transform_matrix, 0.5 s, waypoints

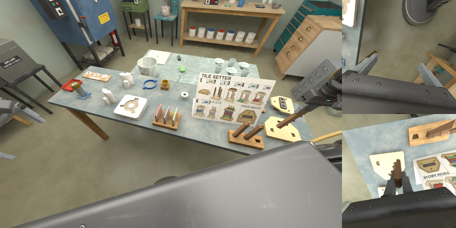R 282 -715 226, 0 0 -100, 43 90 0, 16. L 380 380 345, 0 0 -100, -94 35 0, 110. Base. Camera 121 -19 672, 56 -15 -81, -25 -97 0
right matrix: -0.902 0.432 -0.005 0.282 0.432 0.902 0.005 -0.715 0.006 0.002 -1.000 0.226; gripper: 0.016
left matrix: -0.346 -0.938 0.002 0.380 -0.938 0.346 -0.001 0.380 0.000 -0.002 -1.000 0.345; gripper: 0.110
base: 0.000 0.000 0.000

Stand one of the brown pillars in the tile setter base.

right matrix: -0.852 0.524 0.004 0.285 0.524 0.852 0.003 -0.724 -0.002 0.004 -1.000 0.193; gripper: 0.009
left matrix: -0.346 -0.938 0.002 0.380 -0.938 0.346 0.000 0.380 -0.001 -0.002 -1.000 0.345
base: 0.000 0.000 0.001
